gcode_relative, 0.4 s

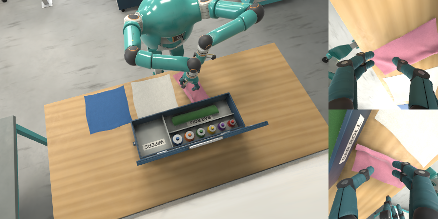R 519 -13 102, -6 1 -100, -76 -65 4, 40, tips 0 -29 146, 12 28 146, -12 28 147. L 410 78 103, -4 -3 -100, 91 -41 -3, 40, tips 0 29 146, 12 -28 147, -12 -28 147. Base. Camera 1064 -298 1180, -38 9 -92, 27 96 -2

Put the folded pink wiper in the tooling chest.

T1 G91 G1 X-18.1 Y-0.2 Z-8.1 A0.3 B0.2 C-10.2 S40.3
T2 G91 G1 X15.3 Y-6.6 Z-8.6 A-0.3 B-0.4 C14.6 S40.7
